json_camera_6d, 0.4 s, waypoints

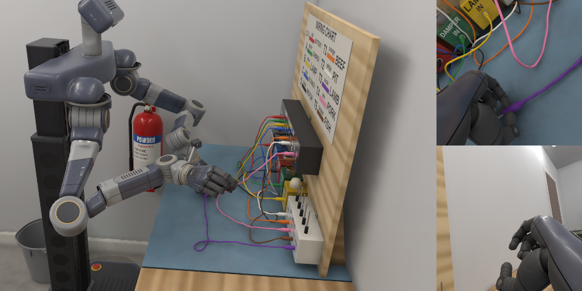R 50 114 1071, 89 45 -10, 6 -32 -94, 11, tips 18 28 106, 18 65 108, 6 43 74, -10 40 66, -21 39 60. L -43 184 1475, -7 91 41, -99 -10 5, 0, tips 18 -36 105, 19 -56 107, 6 -45 62, -10 -43 56, -22 -42 51. Base. Camera 786, 7 -91 -41
{"right": {"position": [0.050, 0.114, 1.071], "rotation": [0.461, -0.831, 0.313, 0.059, -0.323, -0.945], "gripper": 0.011, "thumb": [0.018, 0.028, 0.106], "index": [0.018, 0.065, 0.108], "middle": [0.006, 0.043, 0.074], "ring": [-0.010, 0.040, 0.066], "little": [-0.021, 0.039, 0.060]}, "left": {"position": [-0.043, 0.184, 1.475], "rotation": [-0.082, 0.408, -0.909, -0.994, -0.098, 0.045], "gripper": 0.000, "thumb": [0.018, -0.036, 0.105], "index": [0.019, -0.056, 0.107], "middle": [0.006, -0.045, 0.062], "ring": [-0.010, -0.043, 0.056], "little": [-0.022, -0.042, 0.051]}, "base": [0.000, 0.000, 0.000]}

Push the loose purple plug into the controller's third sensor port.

{"right": {"position": [0.049, 0.114, 1.070], "rotation": [0.459, -0.829, 0.320, 0.074, -0.323, -0.943], "gripper": 0.010, "thumb": [0.018, 0.029, 0.106], "index": [0.018, 0.065, 0.108], "middle": [0.006, 0.043, 0.075], "ring": [-0.010, 0.040, 0.066], "little": [-0.021, 0.039, 0.060]}, "left": {"position": [-0.019, 0.139, 1.455], "rotation": [-0.244, 0.388, -0.889, -0.967, -0.169, 0.191], "gripper": 0.000, "thumb": [0.020, -0.049, 0.097], "index": [0.022, -0.042, 0.098], "middle": [0.006, -0.045, 0.062], "ring": [-0.010, -0.044, 0.055], "little": [-0.021, -0.041, 0.051]}, "base": [0.000, 0.000, 0.000]}
